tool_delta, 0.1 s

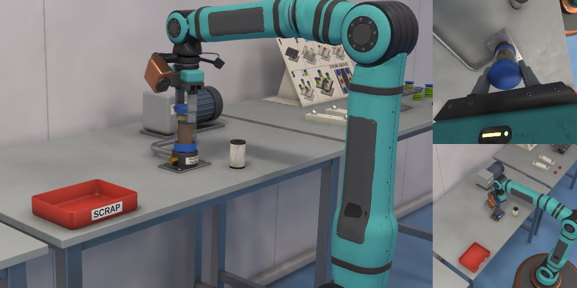R -69 395 1797, 0 100 0, 46 0 -89, 57. Camera 530, 1 25 97, 100 -2 0

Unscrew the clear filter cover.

R500500500500500429492
